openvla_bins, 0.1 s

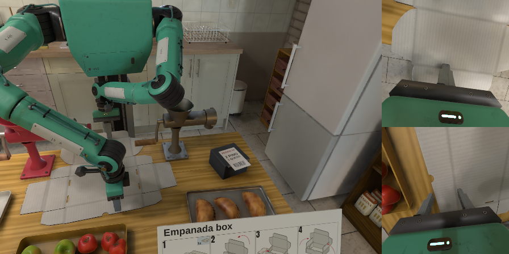R -246 239 818, -10 76 64, -27 -64 72, 62. L -370 40 1115, 4 96 27, -96 11 -25, 0. Base. Camera 717, 7 -82 -57

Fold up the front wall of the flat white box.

124 126 122 140 127 131 137 128 128 128 128 128 128 0 128 128 128
